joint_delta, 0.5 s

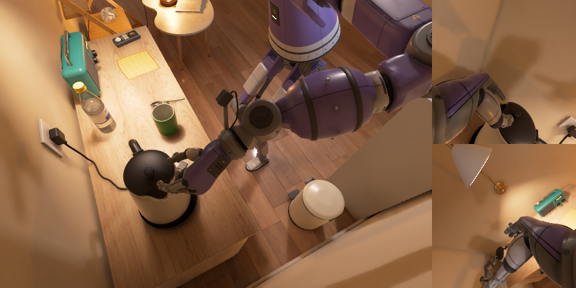R joints 131 43 -42 135 -93 90 -17, 346 -8 606, 27 93 -24, 84 -35 -43, 96, tips 15 -12 123, 21 106 124, 4 106 125, -13 107 122. L joints -29 97 33 107 19 -23 147, 575 398 264, 65 -53 -55, -64 -77 -1, 22, tips 15 -21 124, 15 -74 125, 6 -44 75, -10 -40 66. Torso joints 455. Camera 562 618 702, -21 -47 -86, -90 44 -1

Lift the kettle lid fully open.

L359587579464354476694499t501499501i500501501m500500500r500500501
